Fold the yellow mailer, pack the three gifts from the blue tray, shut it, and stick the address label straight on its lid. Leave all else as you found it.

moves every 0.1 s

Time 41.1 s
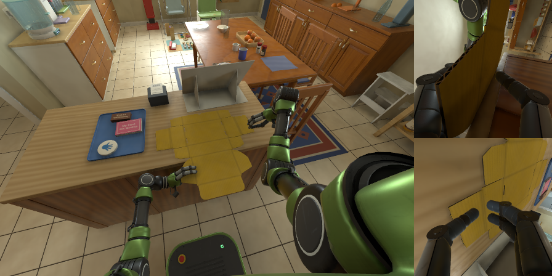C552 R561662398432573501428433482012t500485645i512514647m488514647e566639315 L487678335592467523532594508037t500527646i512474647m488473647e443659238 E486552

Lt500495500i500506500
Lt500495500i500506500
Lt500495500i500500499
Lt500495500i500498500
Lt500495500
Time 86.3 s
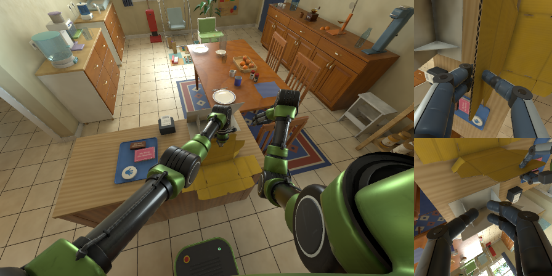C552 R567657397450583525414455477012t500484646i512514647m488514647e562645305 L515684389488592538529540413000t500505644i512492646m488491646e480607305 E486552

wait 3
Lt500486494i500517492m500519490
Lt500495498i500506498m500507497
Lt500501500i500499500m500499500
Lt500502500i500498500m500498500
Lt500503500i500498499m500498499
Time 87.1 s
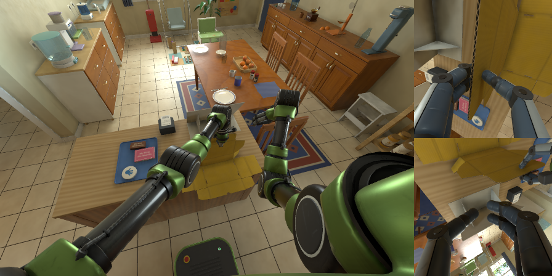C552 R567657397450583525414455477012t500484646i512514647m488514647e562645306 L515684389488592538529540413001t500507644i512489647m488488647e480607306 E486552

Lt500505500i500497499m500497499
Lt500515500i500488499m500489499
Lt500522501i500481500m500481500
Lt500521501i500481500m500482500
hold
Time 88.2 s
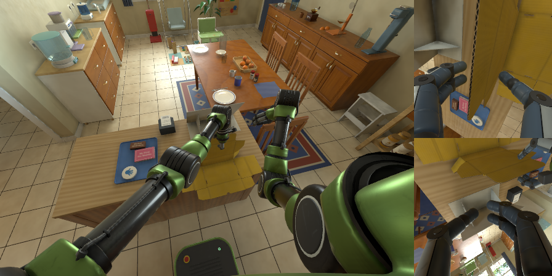C552 R567657397450583525414455477012t500484646i512514647m488514647e562645305 L515684388488592538529540413050t500534645i512467646m488467646e480607305 E486552

L502476484
L504466479502499499500
L505463477505499498500
L503470480505499498500
hold
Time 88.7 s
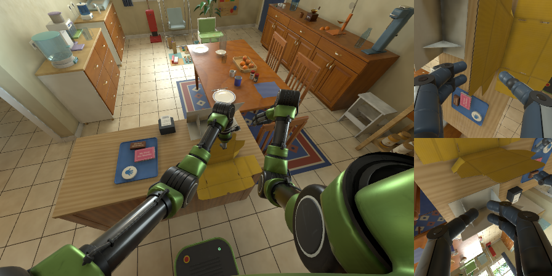C552 R567656397450583525414455476012t500484646i512514647m488514647e562645306 L517671381490590542531543415050t500534645i512467646m488467646e478622296 E486552

L500493495
hold
hold
hold
B500497500
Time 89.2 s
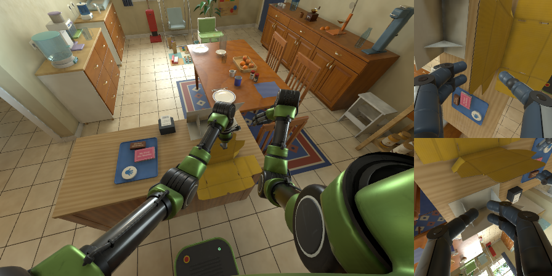C552 R567657397450583525414455477012t500484646i512514647m488514647e562645305 L517670381489590542531543415050t500534645i512467646m488467646e478623295 E486552

B502489500
B503478500
B505468500
B506461500
B507454499
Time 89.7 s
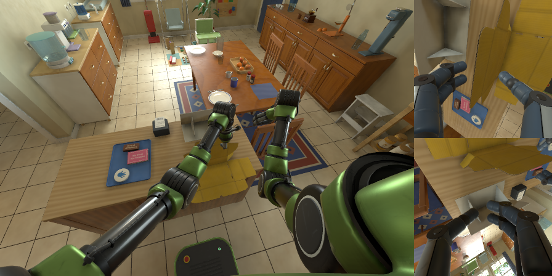C552 R567656398450583525414455477012t500484646i512514647m488514647e561645305 L517670381490590542531543415050t500534645i512467646m488467646e477623295 E486552

B507450499
B508448500
B508448500
B507450499
B506455499
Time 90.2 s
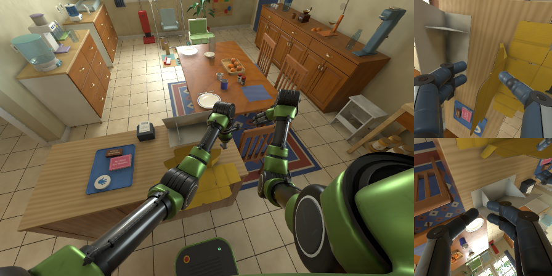C552 R566657397450583525414455477012t500484646i512514647m488514647e559645304 L516670381489590542531543415050t500534645i512467646m488467646e475623294 E486552

B506461500
B505468500
B504477500
B502487500
hold
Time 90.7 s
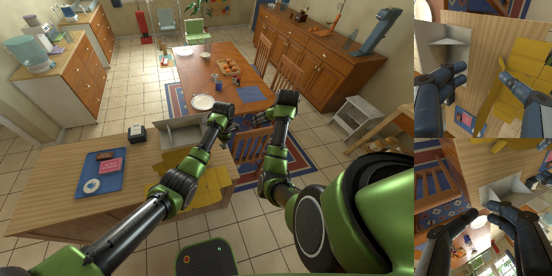C552 R565657397449583525414454477012t500484646i512514647m488514647e560645304 L515670380489590542531543415050t500534645i512467646m488467646e476624294 E486552

hold
hold
hold
hold
hold
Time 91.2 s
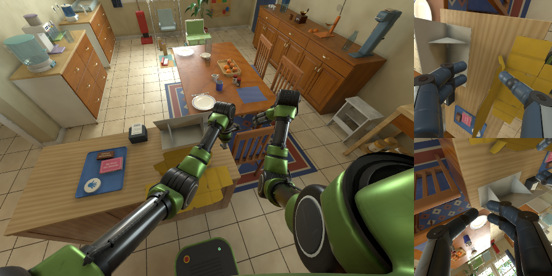C552 R567657397450583525414455476012t500484646i512514647m488514647e563645306 L517670381489590542531543415050t500534645i512467646m488467646e479623295 E486552

hold
hold
hold
E502501
E515514
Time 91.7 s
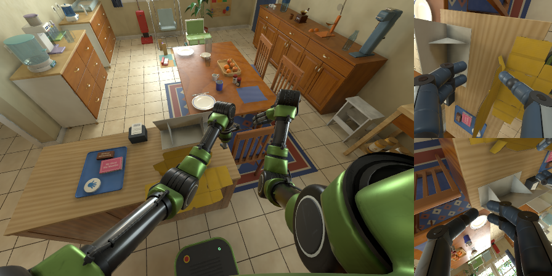C552 R567656397450583525414455477012t500484646i512514647m488514647e563645305 L518670381490590542530543415050t500534645i512467646m488467646e479623295 E486552

E537536
E555554
E554553
hold
hold
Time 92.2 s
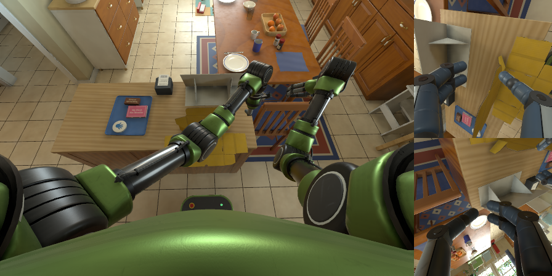C565 R603653381457583536411455497012t500484646i512514647m488514647e577642293 L551667376499590544510543410050t500534645i512467646m488467646e493620302 E499565

hold
hold
hold
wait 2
L495501495507503497500t500505500i500495500m500495500
L490503490514507494500
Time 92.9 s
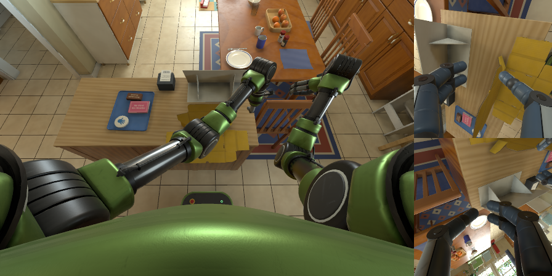C566 R605653380457583537411455498012t500484646i512514647m488514647e578642292 L552666376501589545509545411052t500535646i512466646m488466646e493621301 E500566

L485505485518510494500
L482505483519512496500
L480505482519514499500
L480507482519515501500
L480507482518515503500
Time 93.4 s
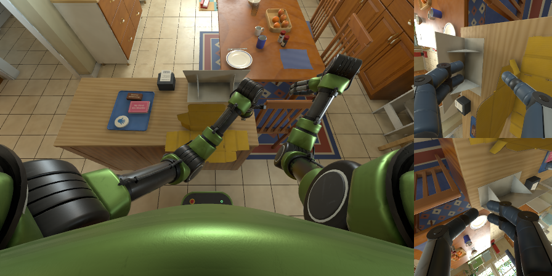C566 R605653380457583537411455498012t500484646i512514647m488514647e578642292 L546669370516573566496567426059t500539645i512462646m488463646e481640285 E500566

L479507482517515505500
L479507482516516507500
L479507482515516509500
L479507482514516510500
L479507482514516511500
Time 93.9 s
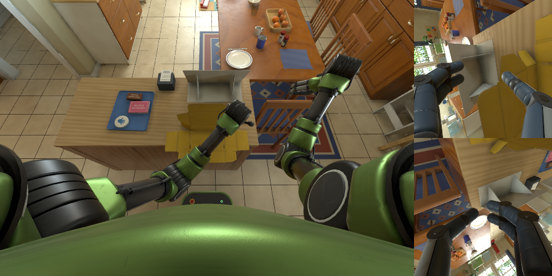C566 R605653380457583537411455498012t500484646i512514647m488514647e578642292 L537672363527559577473581448059t500539645i512462646m488463646e469649270 E500566

L479507482513516512500
R496500498 L479507482512515513500
R478506496499500499500 L480506483511515514500
R457514493498499499500 L480506483511515514500
R442520490498499498500 L480506484510515515500
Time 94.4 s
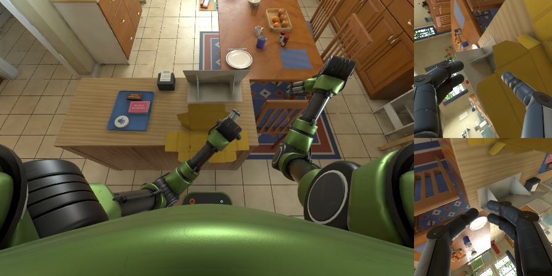C566 R599655379458583536411455498012t500484646i512514647m488514647e575643291 L529675356535551579447580472059t500539645i512462646m488463646e458654259 E500566

R437522488498499498500 L479506484510515515500
R436523487498499498500 L480505484509515516500
R437524487497498499500 L481506484509515516500
R438524488497498499500 L482506484508514517500
R439524488497498499500 L483505485508514517500
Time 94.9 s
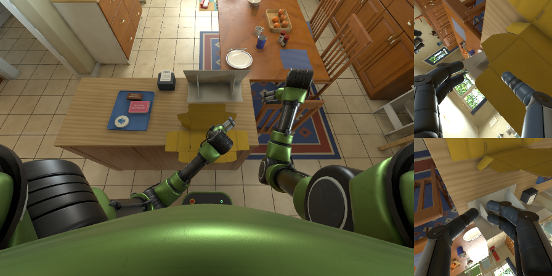C566 R572666374460586532409458498012t500484646i512514647m488514647e563650281 L522678349541550577425566497059t500539645i512462646m488463646e449655250 E500566

R438524488497499499500 L483505485507514517500
R438525488498499499500 L482505485507514518500
R438524488498499499500 L482505485507513518500
R438524488498498499500 L483505485506513518500
R438523490497499499500 L484504485506513518500
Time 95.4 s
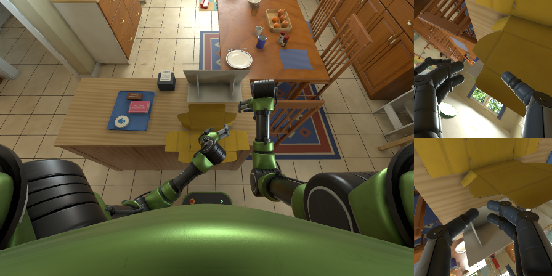C566 R545677369461588528408460498012t500484646i512514647m488514647e555652273 L514680343543554573412543520059t500539645i512462646m488463646e441655243 E500566

R437523492497499499500 L484505486506513519500
R437522494497499498500 L484505486506513519500
R436521496497498498500 L485505486505513519500
R436520497 L485504486505512519500
R439518498498498499500 L485504486505512520500
